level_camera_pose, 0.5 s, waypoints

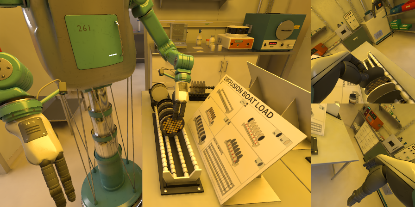R -198 305 226, 0 100 0, 64 0 -77, 96, tips 15 -12 123, 21 106 124, 4 106 125. L 80 370 545, -14 98 -10, -8 9 99, 0, tips 15 -41 124, 21 -53 124, 4 -52 125. Base. Camera 517, 0 50 87, 100 -1 0
R451576306500600500564500423096t500500500i500500500m500500500 L520593386486598490492509599000t500500500i500500500m500500500 B500500500

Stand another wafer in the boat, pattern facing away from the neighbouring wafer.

L520597387485598492498508600000t501492497i500505498m500503498
